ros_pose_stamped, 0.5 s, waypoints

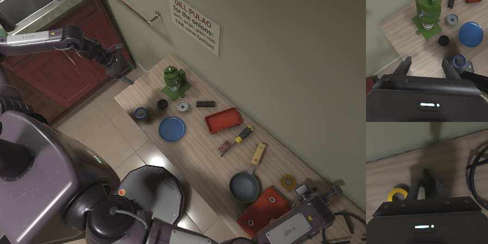R 530 -658 17, 40 -14 -91, -33 -95 0, 41. L 483 253 173, 30 -34 -89, -75 -66 0, 81. Base. Camera 237 -373 952, 24 32 -92, 62 -78 -11
right_pose: {position: {x: 0.5302, y: -0.6584, z: 0.0169}, orientation: {x: 0.963, y: -0.162, z: 0.214, w: 0.035}}
right_gripper: {position: 0.0405}
left_pose: {position: {x: 0.4828, y: 0.2531, z: 0.1730}, orientation: {x: 0.886, y: -0.400, z: 0.215, w: 0.097}}
left_gripper: {position: 0.0808}
base: {forward: 0.0000, left: 0.0000, turn_left: 0.000}

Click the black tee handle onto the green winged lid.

right_pose: {position: {x: 0.5306, y: -0.6583, z: 0.0166}, orientation: {x: 0.963, y: -0.161, z: 0.214, w: 0.037}}
right_gripper: {position: 0.0095}
left_pose: {position: {x: 0.4829, y: 0.2531, z: 0.1729}, orientation: {x: 0.886, y: -0.400, z: 0.215, w: 0.097}}
base: {forward: 0.0000, left: 0.0001, turn_left: 0.000}
